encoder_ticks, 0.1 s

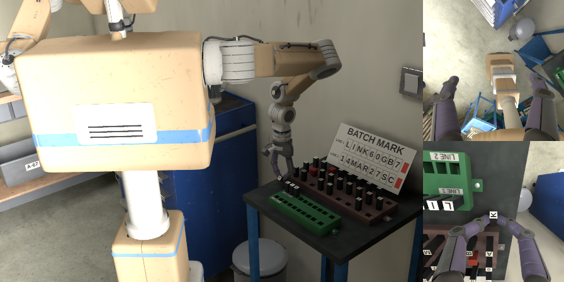R joints 77 54 -121 96 -49 -12 89, 314 -400 43, 0 0 -100, 77 64 0, 9, tips 0 -13 146, 0 12 146. L joints 126 3 -110 84 -76 37 -101, 398 99 388, 0 0 -100, 0 -100 0, 126, tips 0 75 146, 0 -74 147. Torso joints 706. Base. Camera -1058 -343 859, 89 11 -44, 9 -99 -8
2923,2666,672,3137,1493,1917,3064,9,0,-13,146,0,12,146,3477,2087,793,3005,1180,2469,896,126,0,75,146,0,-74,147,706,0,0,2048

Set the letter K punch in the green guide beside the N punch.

2929,2669,673,3138,1486,1920,3063,0,0,-1,141,0,-6,138,3477,2087,793,3005,1180,2469,896,126,0,75,146,0,-74,147,706,0,0,2048
